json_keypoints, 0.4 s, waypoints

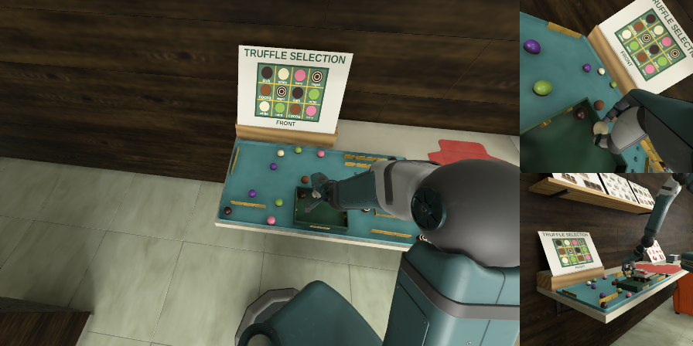R 355 405 80, 11 -6 -99, 46 89 0, 12, tips 15 28 124, 15 67 126, 7 44 65. Base. Head 55 58. Camera -20 229 797, 30 43 -85, 82 -57 0
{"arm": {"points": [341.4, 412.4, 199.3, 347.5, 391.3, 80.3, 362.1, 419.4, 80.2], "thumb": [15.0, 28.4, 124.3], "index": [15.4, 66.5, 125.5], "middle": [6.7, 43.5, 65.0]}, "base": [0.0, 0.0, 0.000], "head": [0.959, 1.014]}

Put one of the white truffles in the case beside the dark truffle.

{"arm": {"points": [342.4, 411.3, 198.4, 351.5, 394.9, 79.5, 360.7, 412.6, 79.4], "thumb": [15.8, 35.5, 122.7], "index": [15.9, 60.0, 124.0], "middle": [6.6, 43.5, 64.9]}, "base": [0.4, 0.0, -0.001], "head": [0.957, 1.014]}
